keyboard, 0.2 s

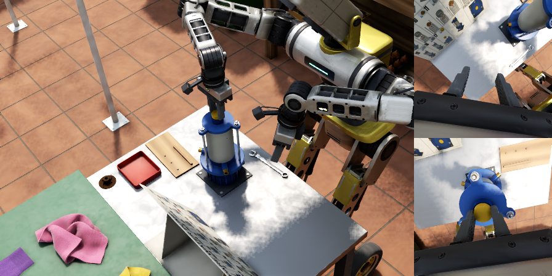R -80 1140 1217, 0 100 -1, -62 0 79, 31. L 85 1101 1009, -25 97 7, 26 0 96, 50. Base. Camera 1438, -7 71 70, 100 10 0

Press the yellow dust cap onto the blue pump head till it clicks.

R> f6 x7
